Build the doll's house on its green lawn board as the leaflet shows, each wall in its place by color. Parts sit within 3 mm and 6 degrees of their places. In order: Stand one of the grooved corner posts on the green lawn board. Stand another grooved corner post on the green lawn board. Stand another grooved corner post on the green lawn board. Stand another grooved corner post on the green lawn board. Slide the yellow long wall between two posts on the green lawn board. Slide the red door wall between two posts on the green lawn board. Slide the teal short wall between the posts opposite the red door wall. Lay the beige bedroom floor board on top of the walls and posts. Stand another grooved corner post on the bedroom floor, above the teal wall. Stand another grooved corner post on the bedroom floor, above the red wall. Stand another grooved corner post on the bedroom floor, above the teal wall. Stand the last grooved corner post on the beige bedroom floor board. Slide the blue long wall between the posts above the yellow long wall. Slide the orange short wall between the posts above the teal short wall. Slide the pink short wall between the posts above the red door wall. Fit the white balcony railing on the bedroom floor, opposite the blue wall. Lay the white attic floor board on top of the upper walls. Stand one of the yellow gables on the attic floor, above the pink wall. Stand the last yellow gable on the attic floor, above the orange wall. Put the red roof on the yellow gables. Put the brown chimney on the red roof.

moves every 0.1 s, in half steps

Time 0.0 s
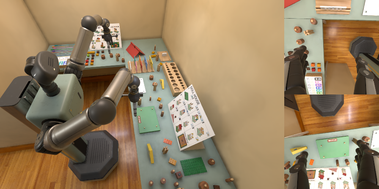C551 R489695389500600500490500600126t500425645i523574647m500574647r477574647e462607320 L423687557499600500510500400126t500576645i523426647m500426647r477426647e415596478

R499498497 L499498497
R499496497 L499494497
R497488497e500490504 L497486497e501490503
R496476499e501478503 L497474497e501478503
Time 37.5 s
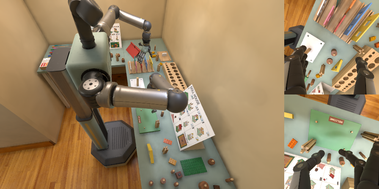C551 R518716399502600497447503585037t500472645i523603629m500527647r477603629e534610335 L512698530500600500578501562126t500576645i523426647m500426647r477426647e445603549

R435502598503446503500
R438502591503450503500
R442504586503454503500
R449504576501462503500e487508593
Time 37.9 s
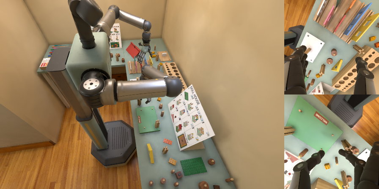C551 R506717419500600499420501561037t500472645i523603629m500527647r477603629e534613358 L512698530500600500578500562126t500576645i523426647m500426647r477426647e445603549

R457506564502470501500e485506579
R463510554502476501500e484508565
R471516540502482501500
R480518526502488501500
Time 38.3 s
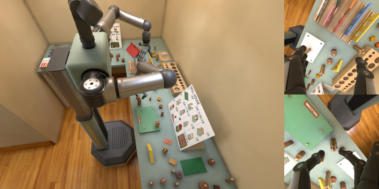C551 R498720430500600499411500546037t500472645i523603629m500527647r477603629e531614373 L512698530500600500578500562126t500576645i523426647m500426647r477426647e446603549

R490516513
R494512504
R498506499
hold
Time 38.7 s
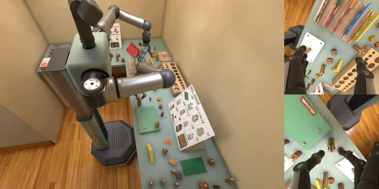C551 R498723431499600499411500545037t500472645i523603629m500527647r477603629e530617375 L512698530500600500578500562126t500576645i523426647m500426647r477426647e446603549

hold
R496498498
R498508499
R501534498501496498500
R502554496
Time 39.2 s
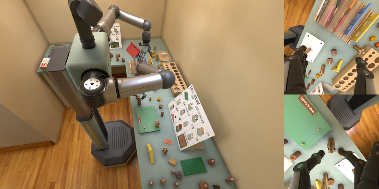C551 R498726431500600499410500544037t500472645i523603629m500527647r477603629e530619376 L512698530500600500578500562126t500576645i523426647m500426647r477426647e446603549

R503554497503498499500
R503542499503498499500
R501528498
R499518497
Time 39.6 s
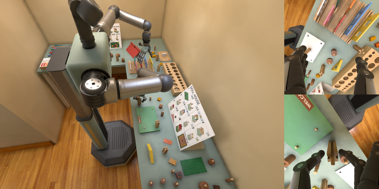C551 R499736432500600500410500543037t500472645i523603629m500527647r477603629e529625376 L512698530500600500578500562126t500576645i523426647m500426647r477426647e446603549

hold
hold
hold
Rt500503500m500497500
Rt500505500m500495500
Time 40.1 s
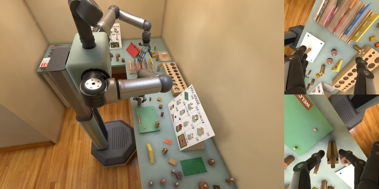C551 R499737431500600500410500543036t500472645i523603629m500526647r477603629e529626376 L512698530500600500578500562126t500576645i523426647m500426647r477426647e446603549

Rt500505500m500495500
Rt500505500m500495500
Rt500505500m500495500
Rt500505500m500495500
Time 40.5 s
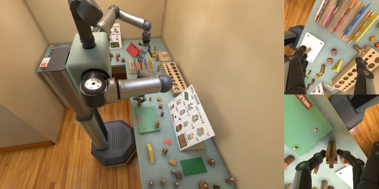C551 R499737431500600500410500543024t500478645i523603629m500520647r477603629e529626376 L512698530500600500578500562126t500576645i523426647m500426647r477426647e446603549

Rt500505500m500495500
Rt500505498m500491497
Rt500510496i500496503m500482493r500496503
Rt500514494i500493506m500477489r500493506
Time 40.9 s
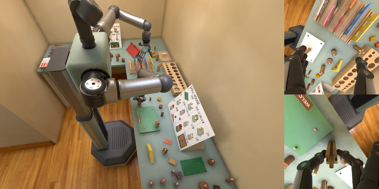C551 R499737431500600500410500543020t500480645i523601630m500518647r477601630e529626376 L512698530500600500578500562126t500576645i523426647m500426647r477426647e446603549

R499488497
R502460496500498500500t500515494i500494505m500477490r500494505
R513440490500490500500t500511496i500494505m500483493r500494505e511448490
R539440476500474500500i500493505r500493505
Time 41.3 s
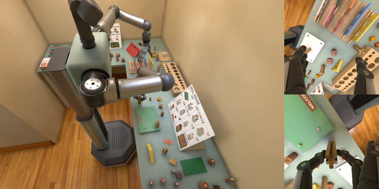C551 R500730431501600500408500540019t500481644i523594636m500518646r477594636e530620375 L512698530500600500578500562126t500576645i523426647m500426647r477426647e446603549

R562450464499460502500
R568462460501454503500t500513495m500479491
R568472460502454501500t500516494m500475489
R563476462500458500500t500518493m500472487
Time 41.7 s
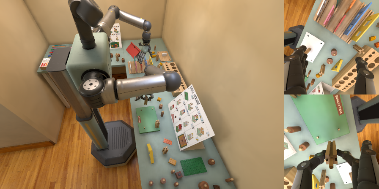C551 R514721423500600501400500509019t500481644i523586642m500517646r477586642e533609363 L512698530500600500578500562126t500576645i523426647m500426647r477426647e445603549

R554478467499464502500t500521491m500469484
R544482474500472500500t500523490m500466482
R534486478500482500500t500524489m500464481
R522490484500488500500t500519492i500502499m500470485r500502499
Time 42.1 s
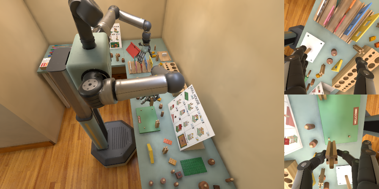C551 R525717417499600500401499487018t500482644i523586642m500517646r477586642e534604356 L512698530500600499578500562126t500576645i523426647m500426647r477426647e445603549

R514492489t500513495i500501499m500478491r500501499
Rt500510496m500483493
Ri500501499m500482493r500501499
R498500499500498500500i500498501r500498501
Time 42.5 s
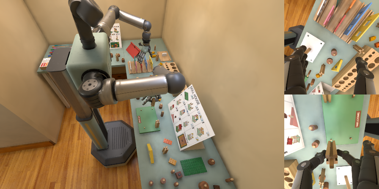C551 R527717416499600500401499485019t500481644i523587641m500518646r477587641e534603355 L512698530500600500578500562126t500576645i523426647m500426647r477426647e445603549

hold
Ri500496502r500496502
R497504497
R497516497503500499500
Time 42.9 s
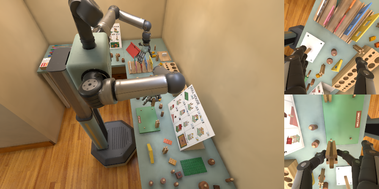C551 R527717416499600500401499484019t500481644i523583643m500518646r477583643e534603355 L512698530500600500578500562126t500576645i523426647m500426647r477426647e445603549

R498528499503500497500i500497501r500497501
R500534500503502497500e501520507
R498532499i500497501r500497501
R499524497501500498500i500497501r500497501
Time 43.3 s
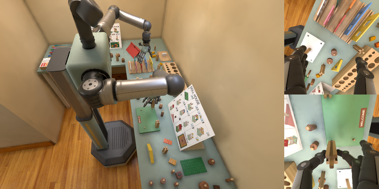C551 R527724416500600502401500484019t500481644i523580644m500518646r477580644e534607356 L512698530500600500578500562126t500576645i523426647m500426647r477426647e445603549

R497518497
R499512497
R499506497
hold
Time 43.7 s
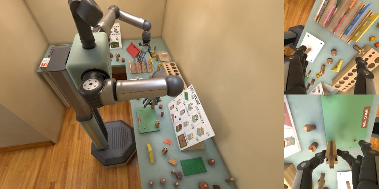C551 R527727416501600502401501484019t500481644i523578645m500518646r477578645e534609356 L512698530500600500578500562126t500576645i523426647m500426647r477426647e445603549

hold
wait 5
R498500499
R500504500
R500508500
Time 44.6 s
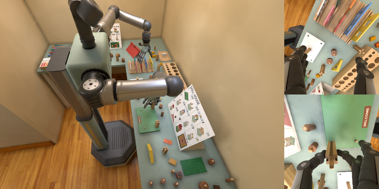C551 R527728417501600502401501484019t500481644i523578645m500518646r477578645e534610357 L512698530500600500578500562126t500576645i523426647m500426647r477426647e445603549

R499508497
R497508497
R499510497
R498510499
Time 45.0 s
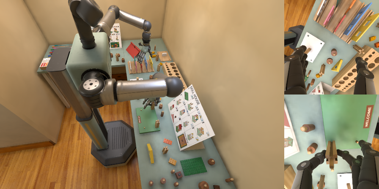C551 R527730416500600502401501484019t500481644i523578645m500518646r477578645e534612357 L512698530500600500578500562126t500576645i523426647m500426647r477426647e445603549

R498508499
R499508497
R499510497
R497508497
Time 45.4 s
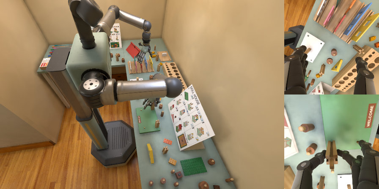C551 R527732417501600502401501484019t500481644i523578645m500518646r477578645e534613358 L512698530500600500578500562126t500576645i523426647m500426647r477426647e445603549

R499498497t500513495m500478491
Rt500514495m500477490
R499498497
hold
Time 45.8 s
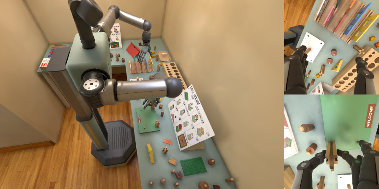C551 R527732417500600502401501484019t500481644i523578645m500518646r477578645e534613357 L512698530500600500578501562126t500576645i523426647m500426647r477426647e445603549

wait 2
Rt500510497m500483494
Rt500503499m500495498
Rt500499500m500501500
hold
R497500497t500499500
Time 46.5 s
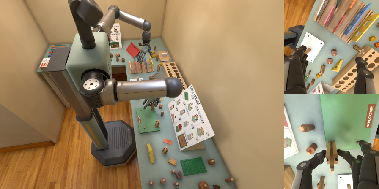C551 R527732417501600502401501484022t500480645i523578645m500519647r477578645e534613357 L512698530500600500578500562126t500576645i523426647m500426647r477426647e445603549

Rt500499500m500500499
Rt500497500m500503500
Rt500492500i500509495m500507500r500509495
Ri500517491m500507500r500517491
Rt500495500i500517490m500504500r500517490
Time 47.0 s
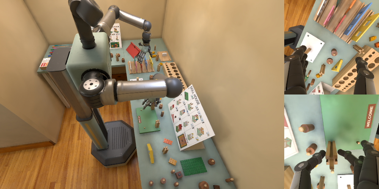C551 R527732416501600502401501484034t500474645i523586641m500525646r477586641e534613357 L512698530500600500578500562126t500576645i523426647m500426647r477426647e445603549

Rt500498500i500513491r500513491
Ri500509493r500509493
R499492497i500507495r500507495
R499466497
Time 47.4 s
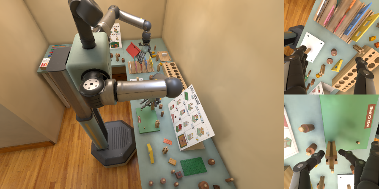C551 R527732416501600502401501484037t500472645i523601631m500526646r477601631e534613357 L512698530500600500578500562126t500576645i523426647m500426647r477426647e445603549

R501438494500502500500
R504420476500512500500i500501499r500501499
R506422448500522500500i500502498r500502498
R515452412499536502500e497464413
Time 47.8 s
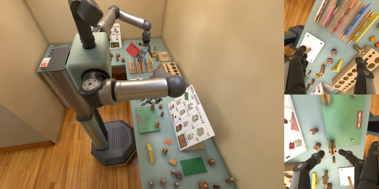C551 R528717411501600502400501493037t500472645i523601631m500526646r477601631e534603348 L512698530500600499578501562126t500576645i523426647m500426647r477426647e445603549

R519482388499546502500e491484396
R520494375499554502500i500503497r500503497e484496383
R520496375499558502500e475500384
R518496379499560502500
